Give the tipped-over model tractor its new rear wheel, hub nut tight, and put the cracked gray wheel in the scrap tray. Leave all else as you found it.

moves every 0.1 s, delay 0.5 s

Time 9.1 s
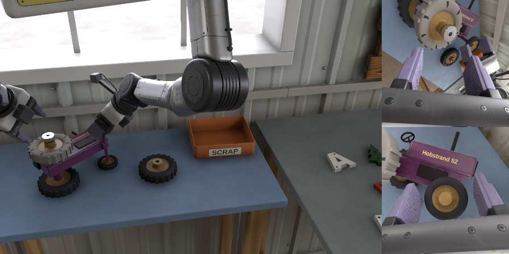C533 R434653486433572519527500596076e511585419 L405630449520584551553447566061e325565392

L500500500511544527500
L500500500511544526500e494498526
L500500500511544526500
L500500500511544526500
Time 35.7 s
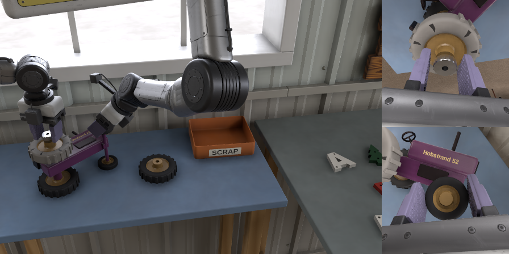C533 R434653485433572519527500596059e511585419 L407646461500600500595500470041e333576437

L499500500499531500500
hold
L500500500500501500500
L500500501500500500460
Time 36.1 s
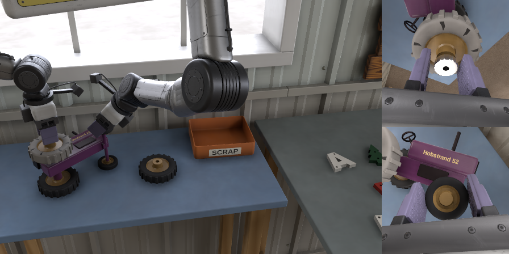C533 R434653485433572519527500596059e511585419 L407646461500600500543501410041e332569452

hold
hold
L500499500
hold
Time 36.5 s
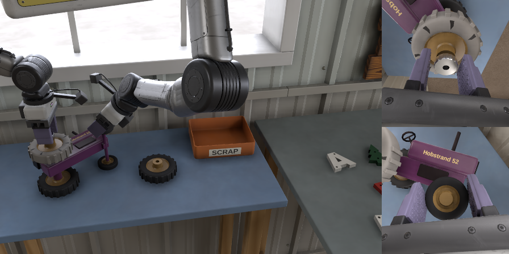C533 R434653485433572519527500596059e511585419 L407646461500600500507500400041e334563463

L500500500
hold
hold
hold
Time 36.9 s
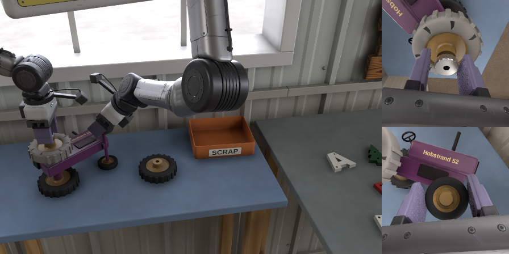C533 R434653485433572519527500596059e511585419 L407646461500600500507500400034e334563463

hold
L500500501500477500500
L500500501500455500500e493518464
L500500501501447500500
L500500501501446500500
L500500501500446500500
L500500501500446500500
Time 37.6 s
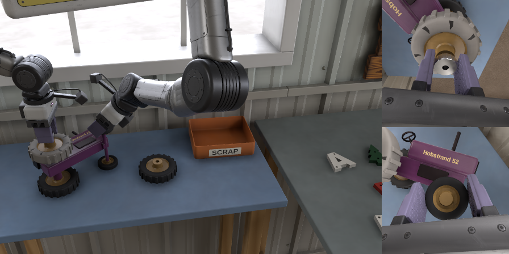C533 R434653485433572519527500596059e511586419 L407646461500600499511499401031e333565460

L500500501501446500500
L500500501501446500500
L500500501500446500500
L500500501500446500500
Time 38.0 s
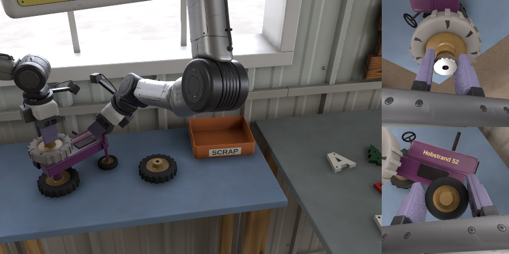C533 R434653485433572519527500596059e511585419 L407646461500600500579500438031e332573444

L500500501500446500500
L500500501500447500500
L500500501500447500500
L500500501500446500500
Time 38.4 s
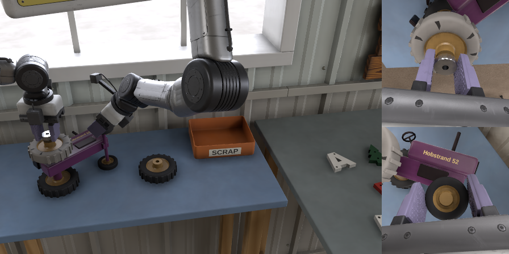C533 R434653485433572519527500596059e511585419 L407646461500600500600500505031e334578433

L500500501500446500500
L500500501500446500500
L500500501500446500500
L500500501500447500500
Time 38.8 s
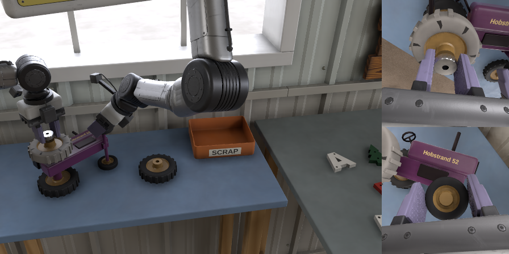C533 R434653485433572519527500596059e511585419 L407646461500600500557500582031e340585417

L500500501500447500500
L500500500500446500500
L500500500500446500500
L500500500500446500500
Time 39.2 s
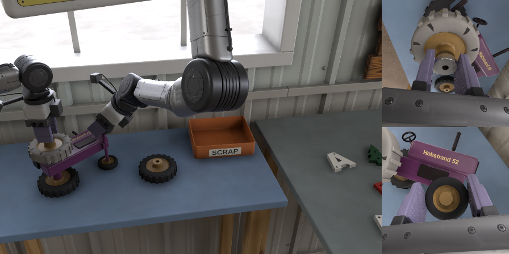C533 R434653485433572519527500596059e511585419 L407646461500600500489500599031e346588408

L500500501500446500500
L500500501500447500500
L500500501500447500500
L500500501500446500500
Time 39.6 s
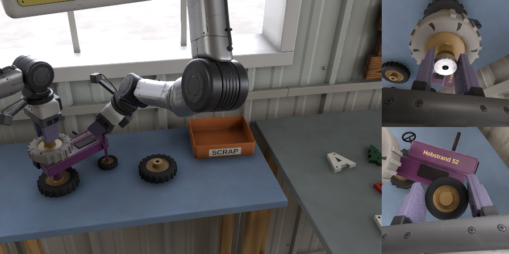C533 R434653485433572519527500596059e511585419 L407646461500600500415500552031e361593394

L500500501500446500500
L500500501501447500500
L500500501501447500500
L501500501500446500500
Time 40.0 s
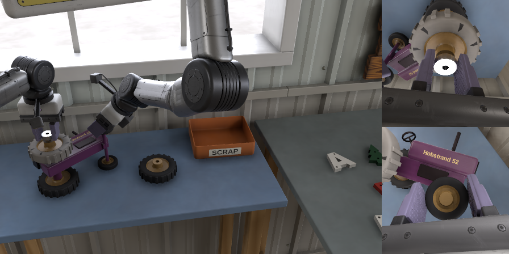C533 R434653485433572519527500596059e511585419 L407645461500600500403500474031e379596385

L501500501500446500500
L501500501500451500500e553491505
L500499500500470500500
L500499501500489500500
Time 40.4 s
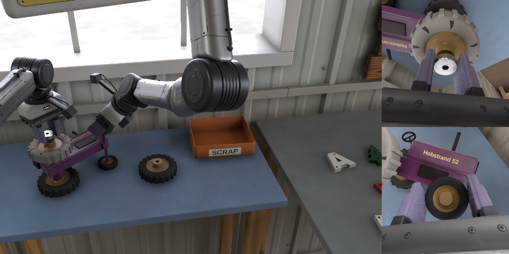C533 R434653485433572519527500596059e511585418 L407645461500600500453500412031e402595380

hold
L500499501
hold
hold
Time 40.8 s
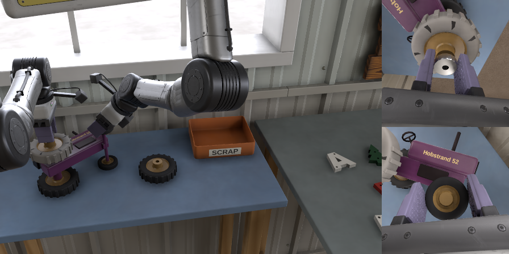C533 R434653485433572519527500596059e511585418 L407645461500600500520500402031e421592381

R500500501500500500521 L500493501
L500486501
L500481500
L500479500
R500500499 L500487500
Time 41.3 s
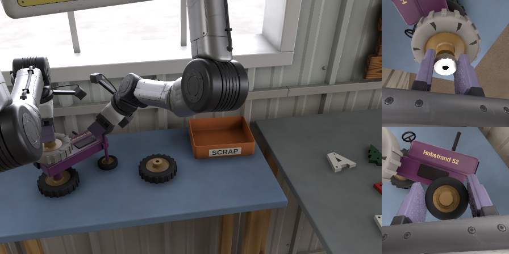C533 R434653485433572519527500596059e511585418 L407645461500600500530500405031e424592382

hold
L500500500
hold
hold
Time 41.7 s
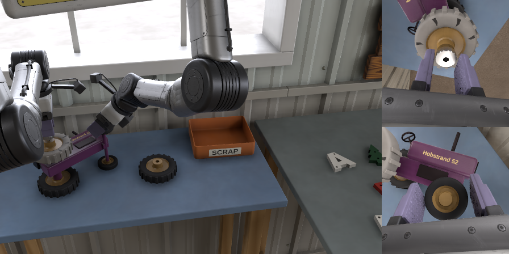C533 R434653486433572519527500596075e511585419 L407639461500600500529500404032e425591382

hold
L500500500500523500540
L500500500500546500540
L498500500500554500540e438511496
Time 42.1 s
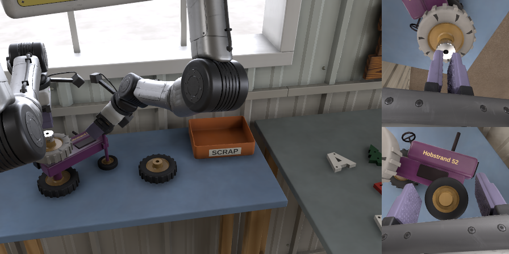C533 R434653486433572519527500596080e511585418 L407637461500600500529500404002e426591382

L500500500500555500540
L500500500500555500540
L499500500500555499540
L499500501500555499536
